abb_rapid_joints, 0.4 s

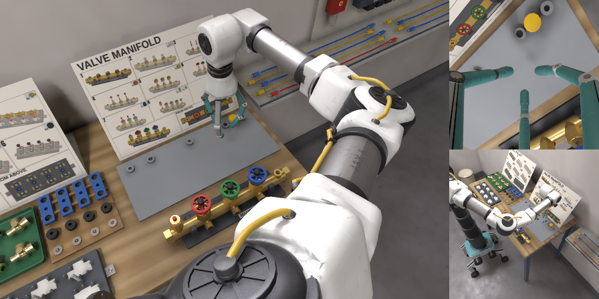R joints 53 57 -54 77 -110 89 -12, 553 -390 84, -1 1 -100, -90 -44 1, 39, tips 0 -26 199, 23 13 200, -22 14 200. Torso joints 511. Base. Camera 10 -193 769, 55 -20 -81, -38 -92 -3
MoveAbsJ [52.8,56.6,-54.0,77.1,-109.6,89.5,-11.7], vmax, fine, tool0;
g_MoveTo 39.3;
Set_thumb [0.0,-25.7,199.0];
Set_index [22.8,12.8,199.5];
Set_middle [-22.4,13.8,199.8];
Set_torso [511.0];
Set_base [0.0,0.0,0.0];

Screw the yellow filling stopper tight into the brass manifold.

MoveAbsJ [58.2,50.1,-55.6,55.7,-111.4,86.0,-44.1], vmax, fine, tool0;
g_MoveTo 39.2;
Set_thumb [0.0,-25.2,198.9];
Set_index [22.7,12.8,199.6];
Set_middle [-22.4,13.7,199.8];
Set_base [0.1,0.1,0.0];
